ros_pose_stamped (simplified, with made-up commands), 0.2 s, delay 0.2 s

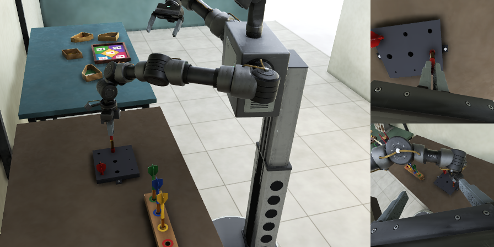R 402 -132 534, 39 69 -61, 87 -49 -1, 110. L 633 -3 128, 0 1 -100, -16 -99 -1, 7. Base. Camera 452 1421 1077, -9 -84 -54, -100 9 2
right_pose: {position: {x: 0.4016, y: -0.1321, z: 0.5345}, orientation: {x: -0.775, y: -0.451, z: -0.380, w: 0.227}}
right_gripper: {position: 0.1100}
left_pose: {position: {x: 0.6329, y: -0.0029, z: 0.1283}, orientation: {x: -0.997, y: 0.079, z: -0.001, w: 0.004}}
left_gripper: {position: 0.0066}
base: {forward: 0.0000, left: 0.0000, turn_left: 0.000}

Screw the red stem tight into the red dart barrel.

right_pose: {position: {x: 0.4036, y: -0.1324, z: 0.5342}, orientation: {x: -0.776, y: -0.450, z: -0.380, w: 0.227}}
left_pose: {position: {x: 0.6330, y: -0.0030, z: 0.1221}, orientation: {x: -0.828, y: 0.561, z: 0.001, w: 0.001}}
left_gripper: {position: 0.0004}
base: {forward: 0.0001, left: 0.0000, turn_left: 0.000}
